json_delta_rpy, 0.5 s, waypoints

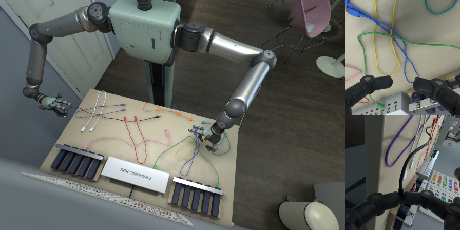R 479 -435 47, 19 90 -38, -28 42 86, 2, tips 0 -12 128, 23 78 145, 0 8 130, -23 82 144. L 464 439 138, 20 -15 -97, 63 78 1, 25, tips 0 23 129, 23 -103 129, 0 -20 131, -23 -103 129. Base. Camera 768 305 966, -46 -8 -89, -26 96 5

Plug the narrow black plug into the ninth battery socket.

{"right": {"position": {"x": 49.6, "y": 35.2, "z": -6.9}, "rotation": {"roll": -6.8, "pitch": 1.6, "yaw": -0.8}, "grip": 0.00, "thumb": {"thumb_x": 0.0, "thumb_y": 16.5, "thumb_z": -11.5}, "index": {"index_x": 0.0, "index_y": -0.2, "index_z": 0.1}, "middle": {"middle_x": 0.0, "middle_y": -26.1, "middle_z": -20.7}, "ring": {"ring_x": 0.0, "ring_y": 0.4, "ring_z": -0.2}}, "left": {"position": {"x": 0.2, "y": 0.3, "z": -0.3}, "rotation": {"roll": -0.2, "pitch": -0.1, "yaw": 0.1}, "thumb": {"thumb_x": 0.0, "thumb_y": -0.1, "thumb_z": 0.0}, "index": {"index_x": 0.0, "index_y": -0.2, "index_z": -0.1}, "middle": {"middle_x": 0.0, "middle_y": -0.1, "middle_z": -0.1}, "ring": {"ring_x": 0.0, "ring_y": -0.4, "ring_z": -0.5}}, "base": {"forward": 0.1, "left": -0.1, "turn_left": 0.0}}
